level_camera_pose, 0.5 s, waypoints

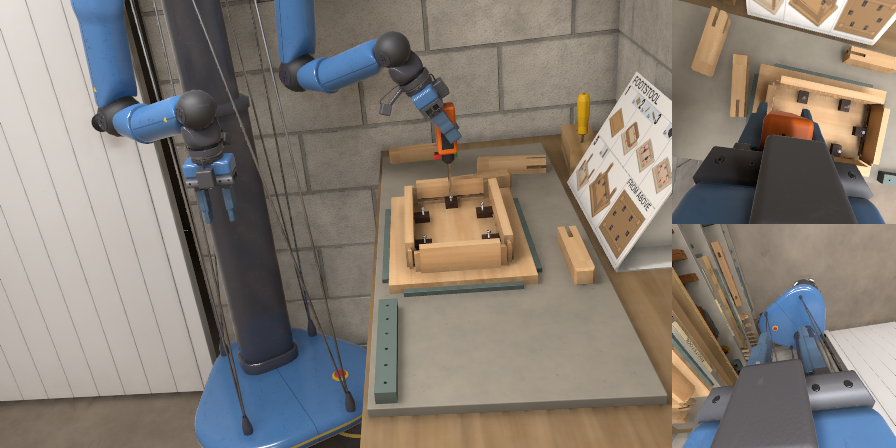R -316 586 1288, 0 100 0, -100 0 7, 40. L 185 534 1462, 50 86 -3, -6 0 -100, 46. Base. Camera 753, -6 44 89, 99 13 0
R421646572500600500400500507040 L546634616550586497494500400046 B500500500

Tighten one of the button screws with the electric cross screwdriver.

L546636616550586496492500400036
